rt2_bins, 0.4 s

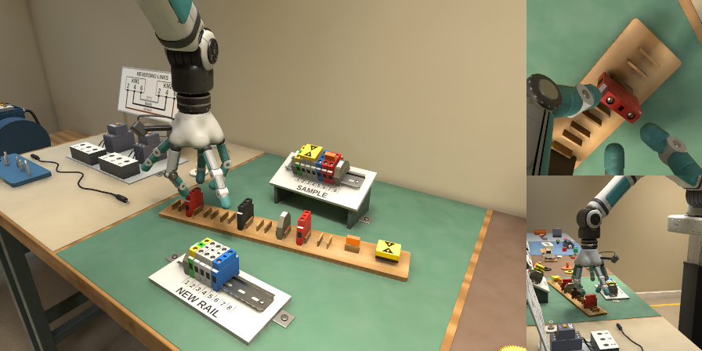R 722 29 924, 1 5 -100, 91 -41 -2, 45, tips 0 -31 147, 113 -36 129, 19 25 146, -18 25 146, -112 -36 129. Camera 144 -244 1220, 89 21 -41, 23 -97 -1

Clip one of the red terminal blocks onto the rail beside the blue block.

0 128 128 117 128 128 128 182 128 128 128 128 128 128 128 128 128 128 128 128 128 128 128
